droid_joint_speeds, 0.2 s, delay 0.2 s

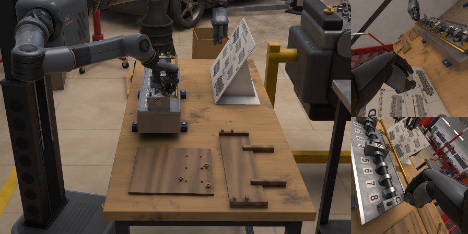R joints 46 80 -50 132 71 -48 12, 519 -137 190, 10 -1 -99, 61 79 6, 4, tips 16 37 123, 24 56 124, 6 58 124, -14 42 57. L joints 61 73 -48 77 119 -79 -60, 619 340 235, 1 0 -100, -27 96 0, 20, tips 17 -29 123, 25 -65 125, 6 -65 124, -13 -40 67. Torso joints 675. Base. Camera 926 -1641 865, -21 87 -45, 97 24 0

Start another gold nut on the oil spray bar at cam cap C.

[0.00, -0.43, -0.13, 0.11, -1.04, -1.12, 1.66, 1.00, 0.000, 0.000, 0.000, 0.000, 0.000, 0.000, 0.000, 0.000, 0.000, 0.000, 0.000, 0.000, 0.00, 0.00, 0.00, 0.00, 0.00, 0.00, 0.00, 0.79, 0.000, 0.000, 0.000, 0.000, 0.000, 0.000, 0.000, 0.000, 0.000, 0.000, 0.000, 0.000, 0.000, 0.000, 0.000, 0.00]
